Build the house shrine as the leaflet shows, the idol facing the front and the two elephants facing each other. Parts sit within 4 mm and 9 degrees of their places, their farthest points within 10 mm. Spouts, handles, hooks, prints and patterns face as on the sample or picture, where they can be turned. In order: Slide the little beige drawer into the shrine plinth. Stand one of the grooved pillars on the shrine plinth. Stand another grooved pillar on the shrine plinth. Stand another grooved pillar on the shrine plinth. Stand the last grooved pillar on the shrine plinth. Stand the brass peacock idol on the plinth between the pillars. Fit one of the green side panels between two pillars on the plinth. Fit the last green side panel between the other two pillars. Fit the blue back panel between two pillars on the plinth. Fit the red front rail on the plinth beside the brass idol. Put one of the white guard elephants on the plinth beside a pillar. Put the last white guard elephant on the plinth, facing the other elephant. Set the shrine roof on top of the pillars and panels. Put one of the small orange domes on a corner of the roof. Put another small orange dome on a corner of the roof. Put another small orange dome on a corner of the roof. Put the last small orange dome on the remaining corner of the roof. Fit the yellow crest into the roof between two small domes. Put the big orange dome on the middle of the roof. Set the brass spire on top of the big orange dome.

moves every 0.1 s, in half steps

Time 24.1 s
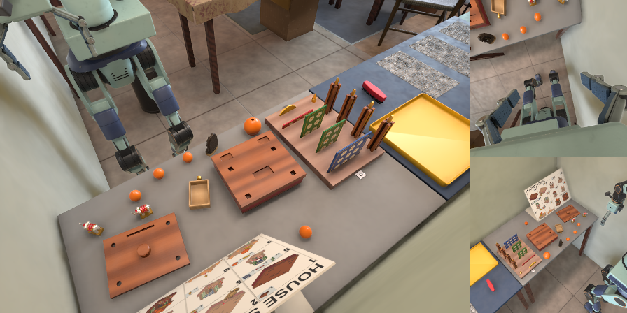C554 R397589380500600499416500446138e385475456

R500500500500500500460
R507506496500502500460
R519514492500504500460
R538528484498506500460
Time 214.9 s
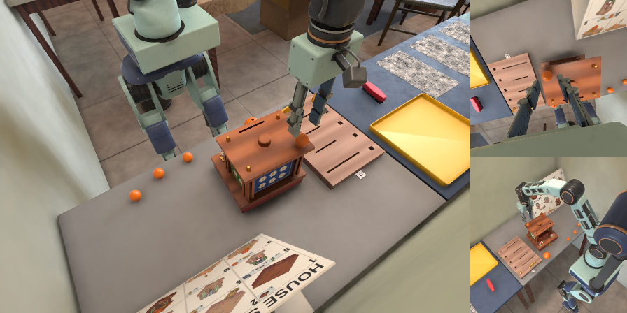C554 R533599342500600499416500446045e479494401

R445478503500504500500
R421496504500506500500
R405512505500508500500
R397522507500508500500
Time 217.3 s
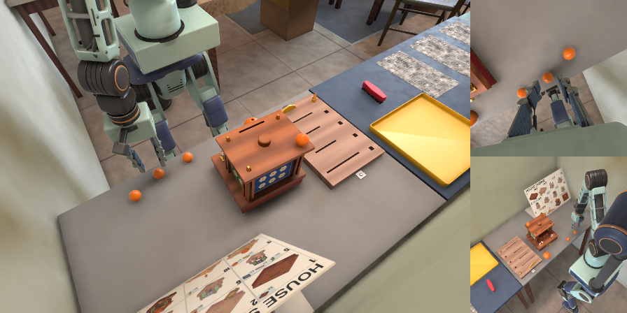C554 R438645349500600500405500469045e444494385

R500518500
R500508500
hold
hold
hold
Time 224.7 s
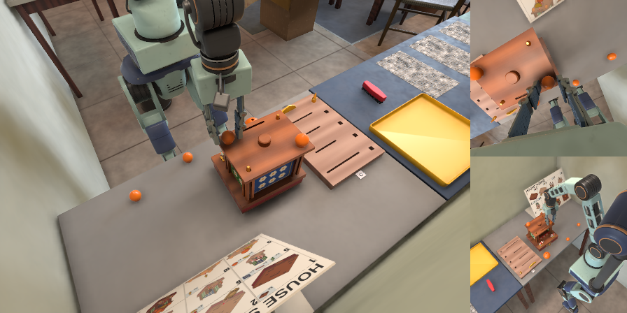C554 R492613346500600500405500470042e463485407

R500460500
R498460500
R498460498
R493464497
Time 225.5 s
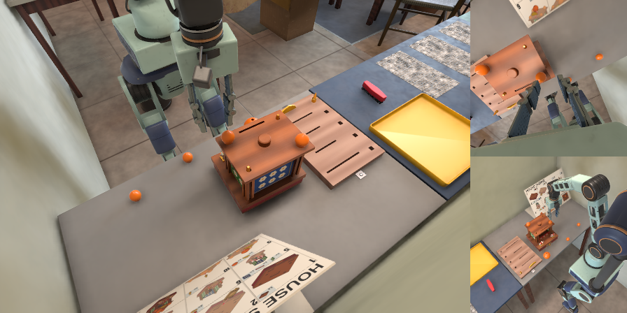C554 R485601344500600499405500470045e458481412

R425552483
R421556482
R417558482
R419560482
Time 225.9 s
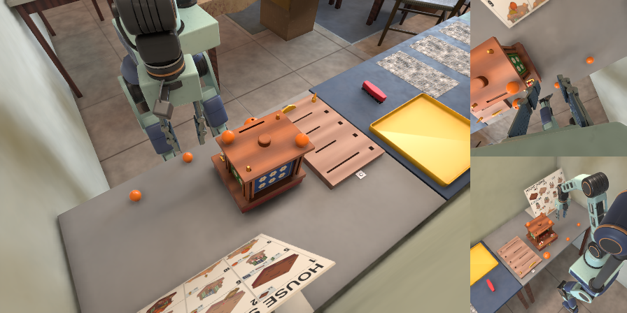C554 R468613341501600500405500470045e455484405

R417560482
R419558482
R419558482
R419558482500498502500
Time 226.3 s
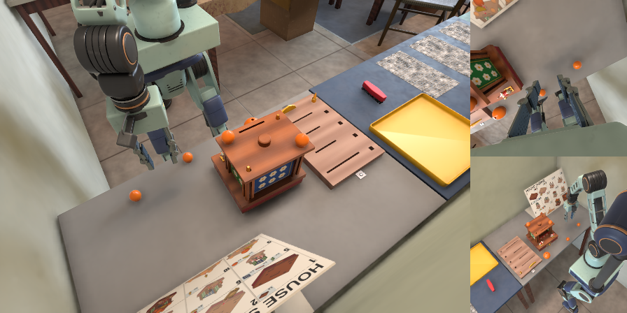C554 R450626337501600500405501470045e451489394

R419558482
R421558482
R425554483
R436548485
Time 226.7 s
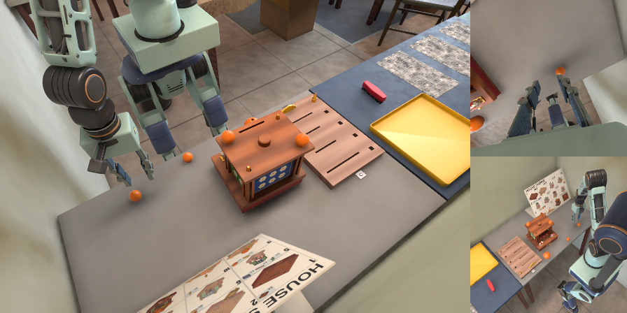C554 R432638334500600501405500469045e443496383

R453538489
R470532492
R485522497
R494516499
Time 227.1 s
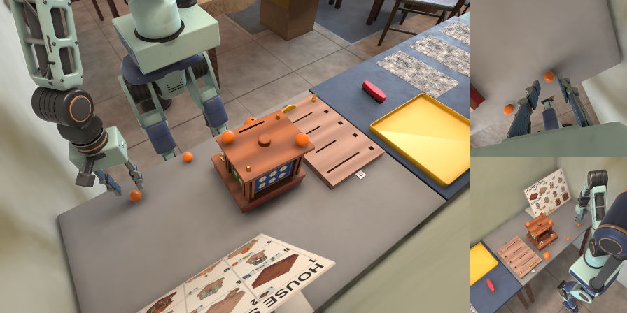C554 R425646332500600500405500469045e438501377

R500508500
hold
hold
hold
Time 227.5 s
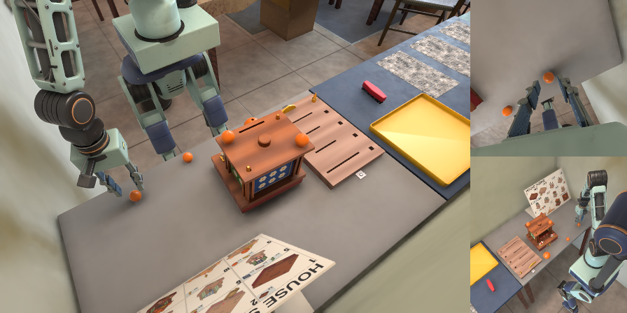C554 R425647332500600500405500469045e438502377

R500518500498502500500
R500534502
R500544502
R500540500
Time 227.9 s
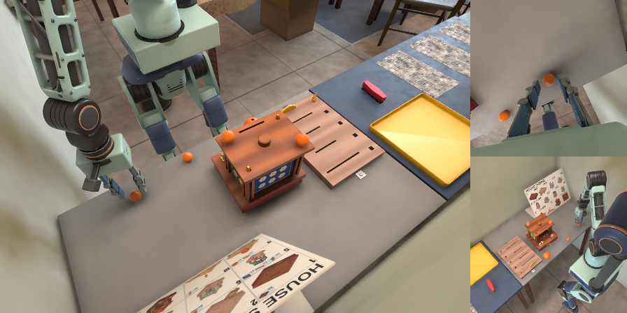C554 R425651332500600499405499470045e437506373

R500532500
R500520498
hold
R500502500
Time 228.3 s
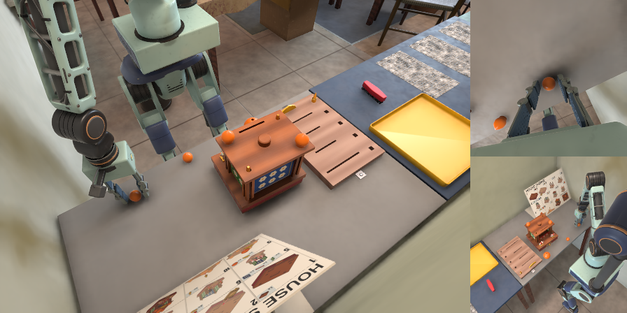C554 R425658332500600499405499470045e436509371

R500500500500500498460
R500500500500500498460
R498500500500500500460
R500500500500500500465
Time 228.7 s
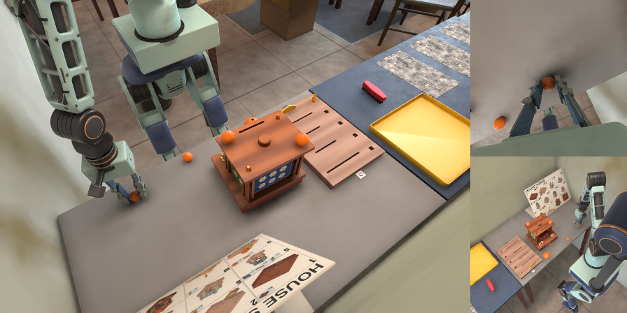C554 R425658332500600499405500470032e436509371

hold
hold
hold
hold
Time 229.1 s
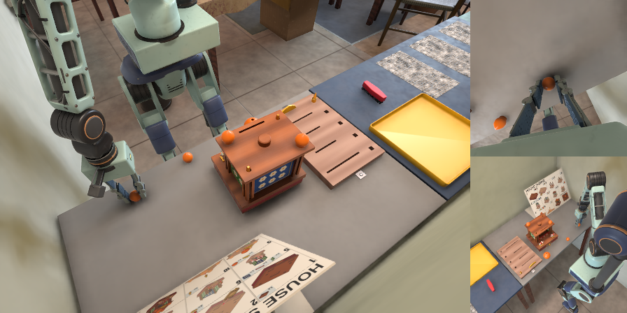C554 R425658332500600499405500470030e435509371

R500490500
R502478500
R512464500
R524458499
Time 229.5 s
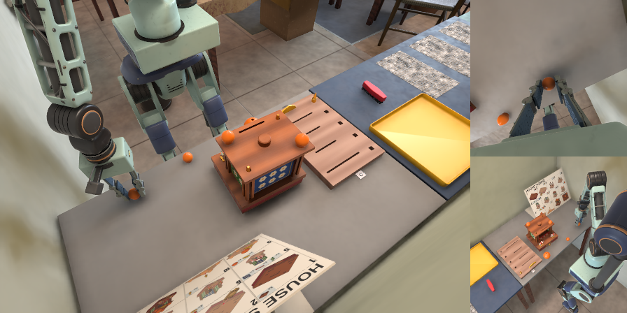C554 R425655332500600499405500470030e437506373

R548450496
R571448496
R584444493
R584444493
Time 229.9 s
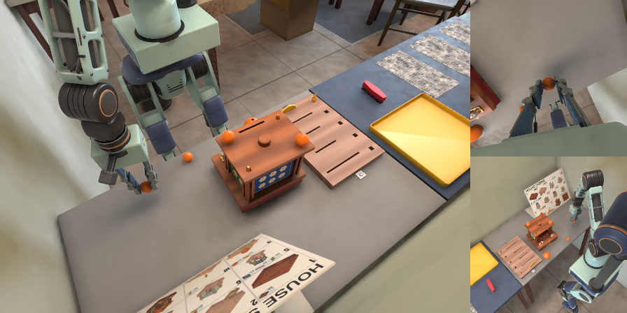C554 R440642331500600499405500470030e446499380

R584444493
R587444494
R588444492
R586444493
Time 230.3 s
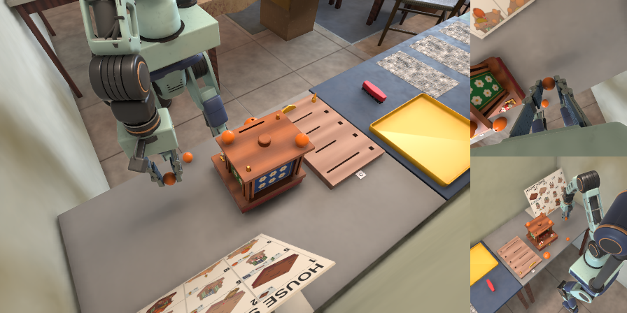C554 R458630329500600499405500470030e456494388

R588442492
R587444494
R587444494
R586444493
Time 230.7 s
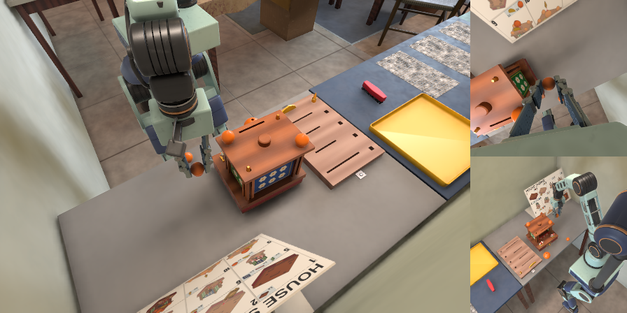C554 R475619328500600499405500470030e463491394

R586444493
R585446495
R578450494500498500500
R570458494
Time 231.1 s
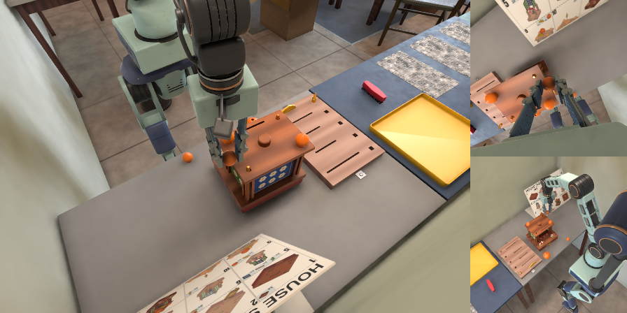C554 R494606326500600499405500470030e468491398

R550482496
R534504497
R516522499
R504530501
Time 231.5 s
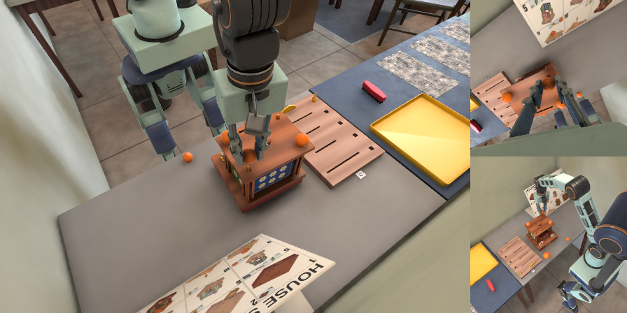C554 R504604325500600499405500469030e472493396

R500528500
R500518500
R500508500
hold
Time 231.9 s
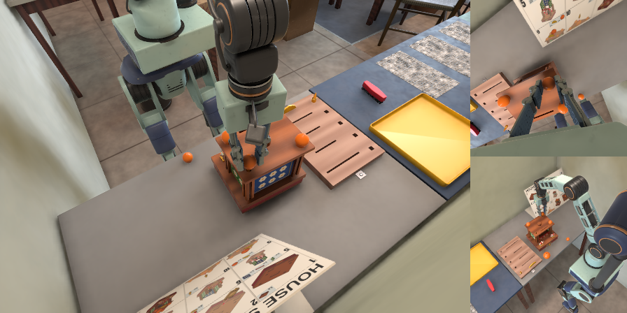C554 R504609325500600499405500469030e472494395

hold
R498502498
R498508498
R500512498
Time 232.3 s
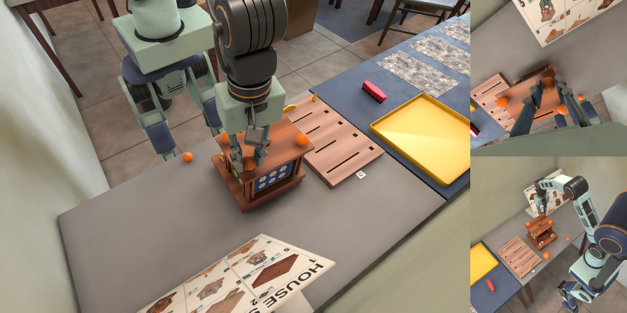C554 R503610325500600499405500469030e472494395

R500512500
R500512500
R500510500
R500512500
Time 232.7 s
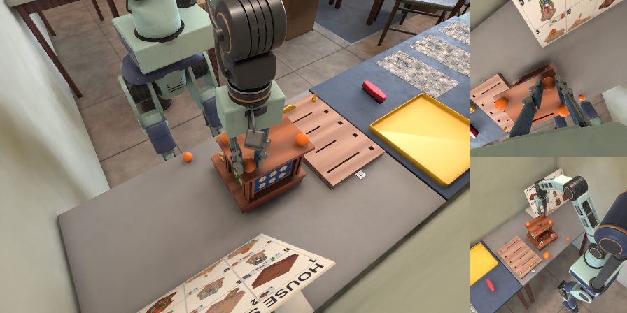C554 R504611325500600499405500469030e473495394

R500518500
R500522500
R500522502
R500520502
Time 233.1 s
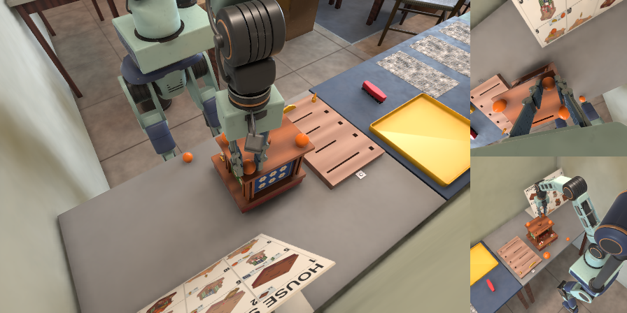C554 R504613325500600499405500469030e473496393

R500520502
R500522502
R502502500
hold
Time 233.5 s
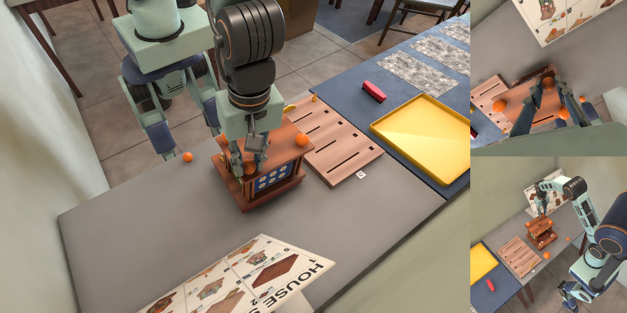C554 R504613325500600499405500469030e473496393

R500502500
R500502500
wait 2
R500500502
R498500502500500500512
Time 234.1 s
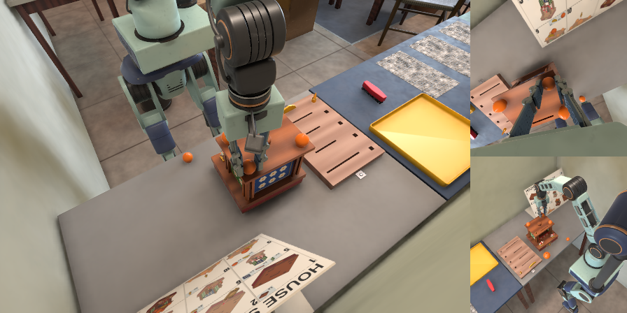C554 R504613325500600499405500469030e473496393

hold
R500498500
hold
hold
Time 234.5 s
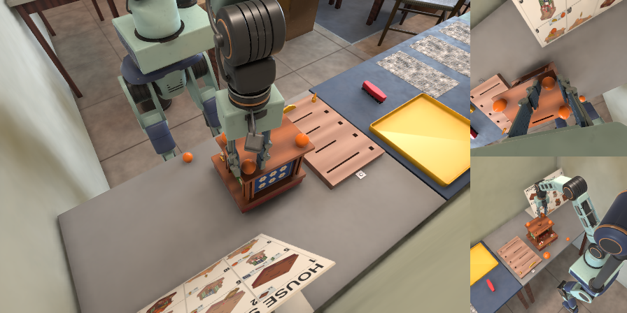C554 R504613325500600499405500469043e473496394

hold
R500484500
R500468500
R500458500500500500503
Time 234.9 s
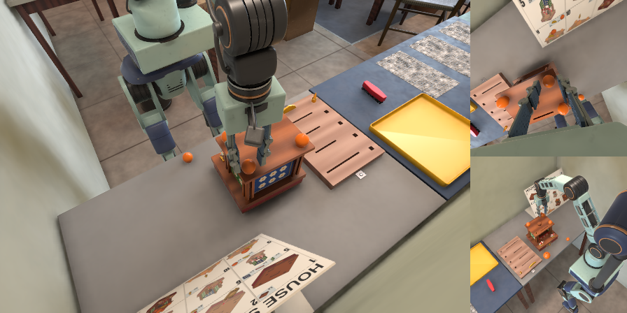C554 R504608325500600499405500469043e472494395

R498458500
R496460501
R493460506502500500500
R479464519504500501500
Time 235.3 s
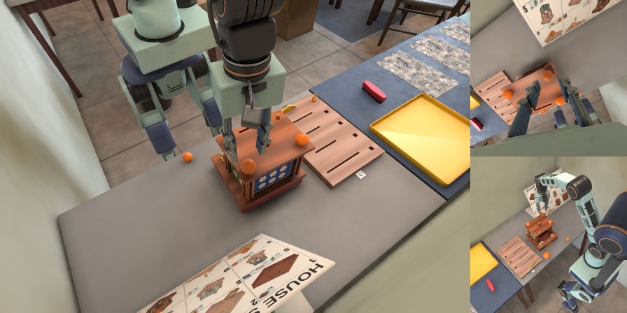C554 R502600326501600500405500469046e470491398

R462474532507500503500
R441492549511500504500
R429512560513500503500
R421520563513500503500
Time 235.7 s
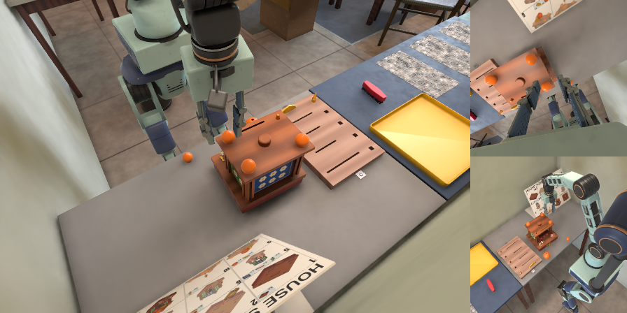C554 R491599335499600506405500469046e464487403

R421520565513502505500
R422520567513500505500
R420524566513500505500
R421528563513500505500
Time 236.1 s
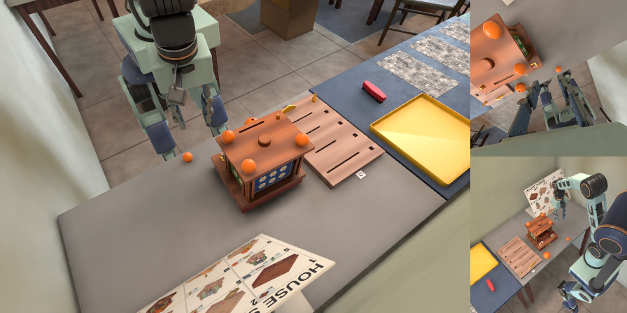C554 R472604352495599516405500470046e458483408

R428536558513500505500
R441552549511500504500
R454566536509500502500
R470576524507500503500
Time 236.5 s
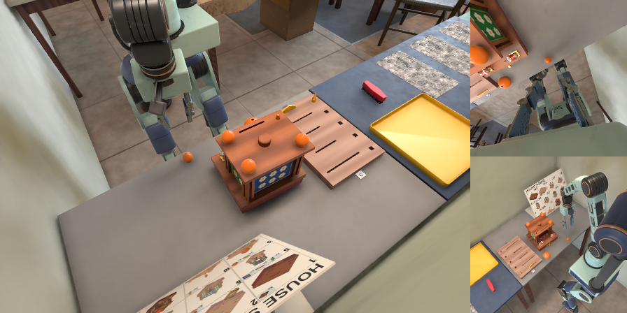C554 R461614361494597523405501470046e456483406

R484578513
R495578505
R498578502
R500576500
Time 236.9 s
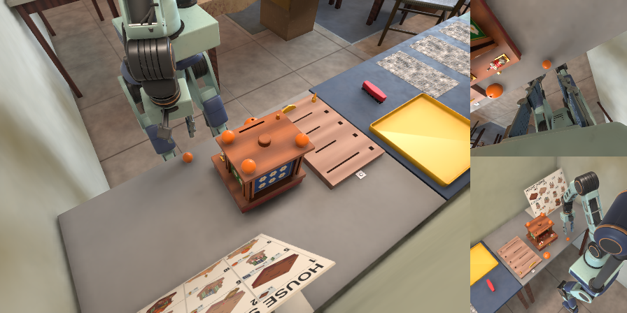C554 R459634363493597525405501470046e460490394

R502572500
R502560498
R500546498
R500530500
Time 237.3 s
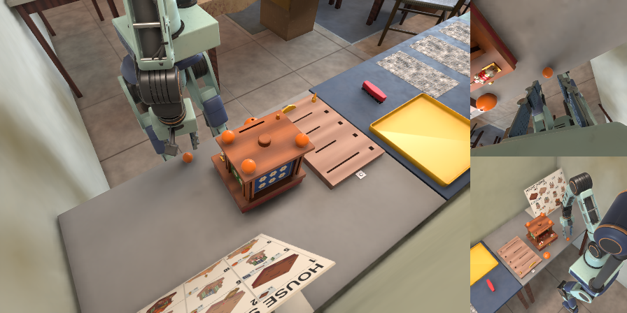C554 R459646363493597525405500470046e463498384

R500516502
R500506500
hold
R500500500
hold
R500504500
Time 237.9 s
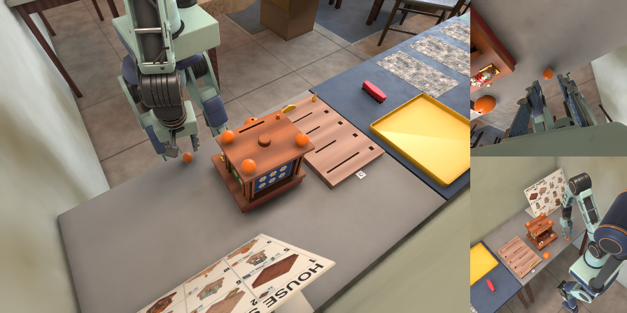C554 R459647363493597524405501470046e463500383

R500516500
R502532498500500502500
R502540498
R500540500
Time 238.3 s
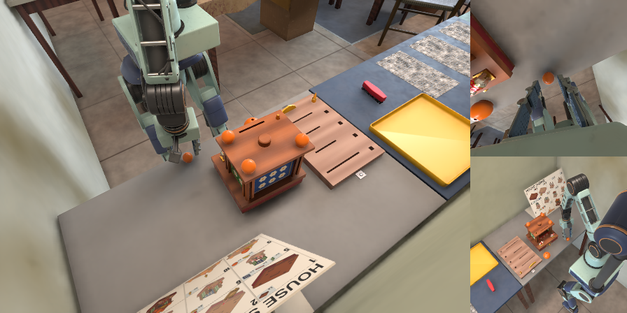C554 R459653362492597525405500470046e465504379

R500530500
R500518500
R500508500
R500502500
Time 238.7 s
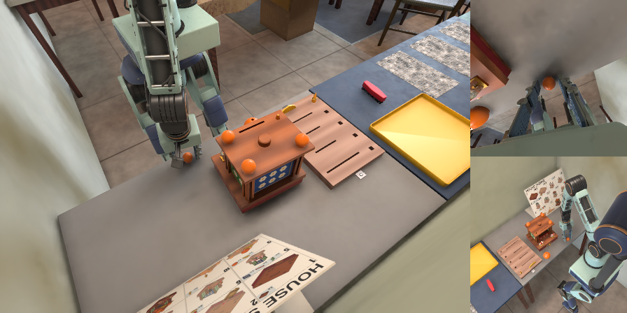C554 R459658363492597524405500470046e465507376

hold
R500500500500500500460
R500500500500500500460
R500500500500500500460
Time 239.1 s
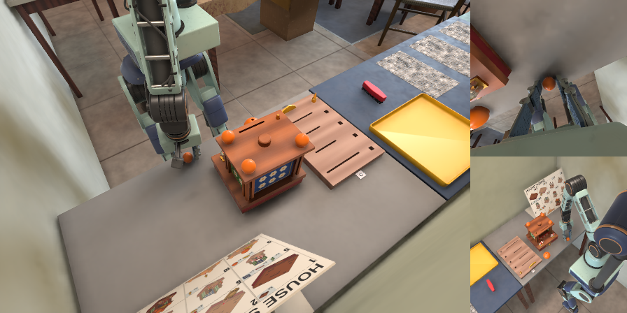C554 R459658362492597524405500470032e465507376

R500500500500500500462
hold
hold
hold
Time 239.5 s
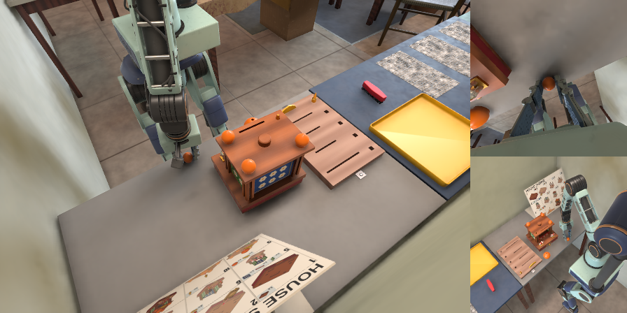C554 R459658362492597524405500470031e465508376

hold
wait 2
R500484500
R500464500
R500440500
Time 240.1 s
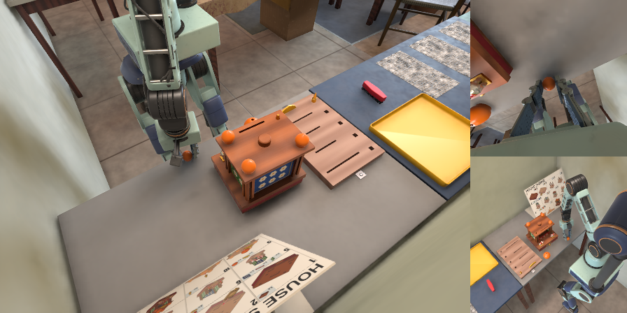C554 R459654362492597524405500470030e465505379

R502422500
R509406502
R519402502
R539406500
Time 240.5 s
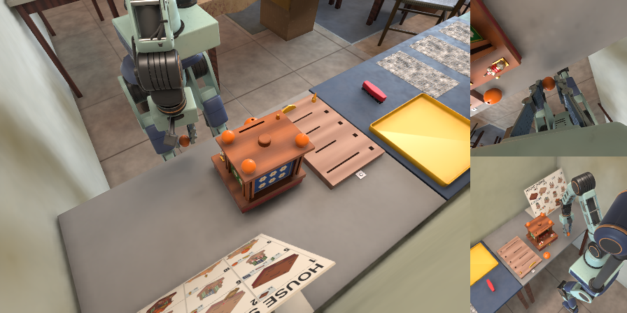C554 R460638363492597524405500470030e462492392

R557418499
R575434499
R587446498
R596454499
